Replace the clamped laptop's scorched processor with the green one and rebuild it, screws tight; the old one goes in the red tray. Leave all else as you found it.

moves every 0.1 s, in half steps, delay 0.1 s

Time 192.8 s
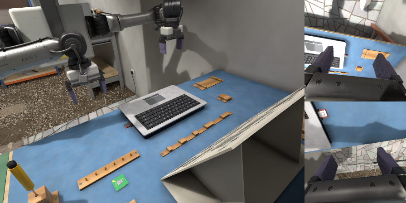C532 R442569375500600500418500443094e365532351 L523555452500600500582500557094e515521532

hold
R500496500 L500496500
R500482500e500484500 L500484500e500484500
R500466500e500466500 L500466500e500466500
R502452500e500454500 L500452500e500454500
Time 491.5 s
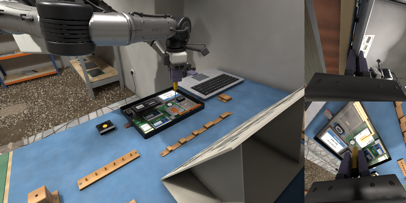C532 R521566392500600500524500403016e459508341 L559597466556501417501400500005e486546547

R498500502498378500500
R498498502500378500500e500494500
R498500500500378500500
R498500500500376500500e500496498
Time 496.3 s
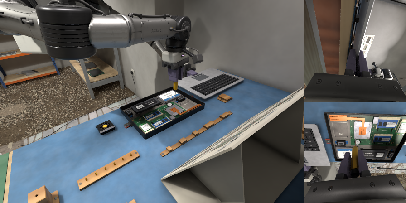C532 R521566392500600500439500421016e459510341 L559597466556501417501400500005e486546548

R500498502500376500500
R498500502500378500500e502496502
R500500502500378500500
R500500502500376500500
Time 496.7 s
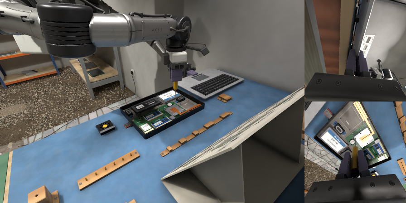C532 R521566392500600500524500403016e459509341 L559597466556501417501400500005e486546548

R498500502500376500500e500496500
R498500502500378498500
R498500500500378498500
R498502500500378500500e500492498
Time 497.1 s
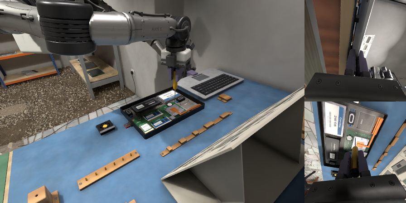C532 R521566393500600500591500458016e459508341 L559597466556501417501400500005e486546547

R498500500498378500500
R500498500498376500500
R500498500500376500500
R500500498500376500500e498498498
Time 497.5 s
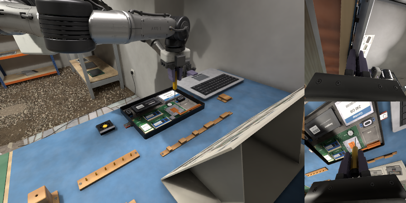C532 R521566393500600499584500554016e459507341 L559597466556501417501400500005e486547548

R498500496500378500500
R500500498500378500500
R500504498500386500500e500498498
R500506500500426500500
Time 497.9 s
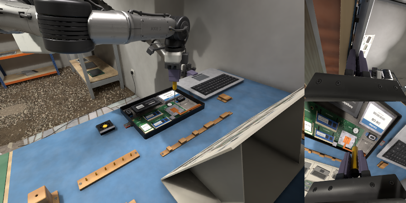C532 R520566392500600500522500598016e459507340 L559597466556501417501400500005e486546547

R500510500500480500500
R500508500500544500500
R500506502500594500500
R500506502500620500500e500504502
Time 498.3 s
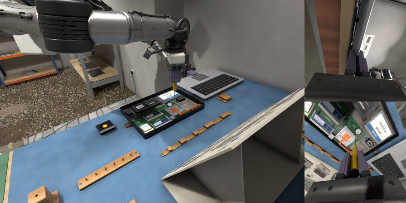C532 R521567392500600500502500600016e459507341 L559597466556501417501400500005e486547548

R500506502500624500500
R502506500500624500500e500504502
R502506500500624500500
R502506500500626498500e500506500
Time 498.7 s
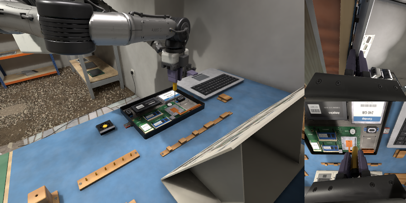C532 R521567393499600500584501554016e459508341 L559597466556501417501400500005e486546547

R500506500500626498500
R500506500500624498500e500506500
R502506500500624500500
R502506500500624500500e502500502
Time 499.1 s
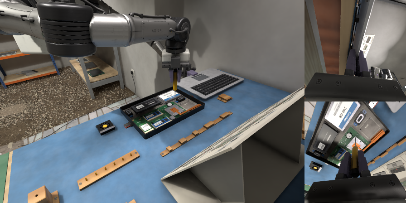C532 R521567393500600500598500478016e459509341 L559597466556501417501400500005e486546548

R500506500500626500500
R500506498500626498500
R500506498500624498500
R500506498500624500500e498508500
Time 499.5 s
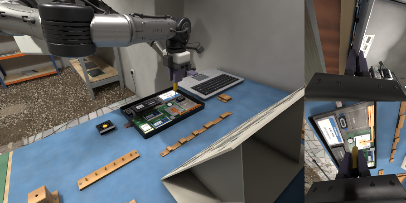C532 R521567393500600499544500410016e459509341 L559597466556501417501400500005e486547548

R500506498500624500500
R498506498500624500500e498504498
R498506498500626498500
R498506498500626498500
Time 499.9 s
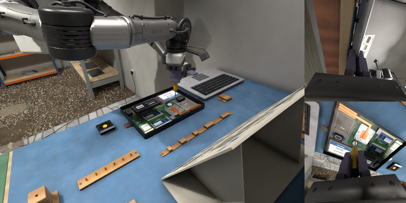C532 R521567392499600499458499409016e459510341 L560597466556501417501400500005e486546547

R498506498500624500500e498506498
R498506500500624500500
R498506500500616500500
R498506500500576498500
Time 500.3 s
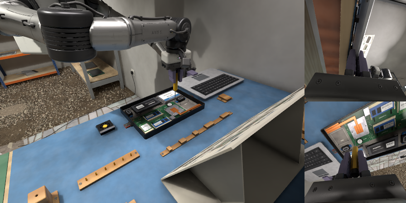C532 R521567392499600500403499476016e459511341 L559597466556501417501400500005e486546548

hold
hold
R500506500500502500500
hold
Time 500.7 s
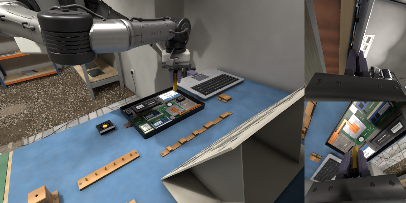C532 R521567392500600500400500509016e458512340 L559597466556501417501400500005e486546548

hold
R498500500
R500494500500492498500
R500492500500450500500e502486500
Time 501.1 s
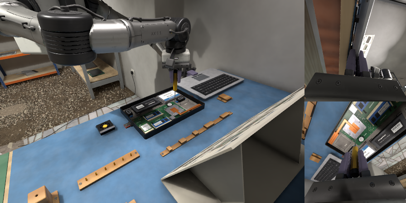C532 R521567392500600500400500508016e458512340 L559597466556501417501400500005e486546548

R502496500500406500500e504484502
R502500500500382500500
R502500500500378500500
R502498502500378500500
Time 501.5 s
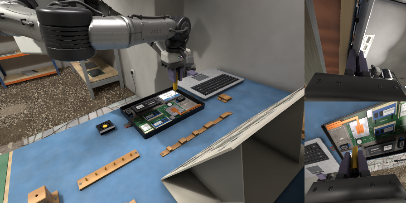C532 R521566392500600500417500445016e458510340 L559597466556501417501400500005e486546548

R502500502500378500500e504492504
R502500502498376500500
R500498502498376500500
R500500504500378500500
